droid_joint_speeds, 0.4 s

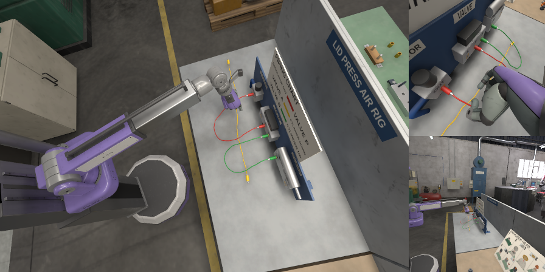R joints -2 92 247 -15 -79 112, 855 0 122, 39 36 -85, -12 -89 -44, 10, tips 17 27 104, 18 68 105, 7 36 87, -8 32 78, -18 32 70. Torso joints 691. Base. Camera 628 -396 980, 0 34 -94, 88 -44 -16

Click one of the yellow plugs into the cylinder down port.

[0.09, -0.03, 0.008, -0.24, -0.12, -0.68, 0.89, 0.000, 0.000, 0.000, 0.000, 0.000, 0.000, 0.000, 0.000, 0.000, 0.000, 0.000, 0.000, 0.000, 0.000, 0.000, 0.000, 0.000, 0.000, 0.000]
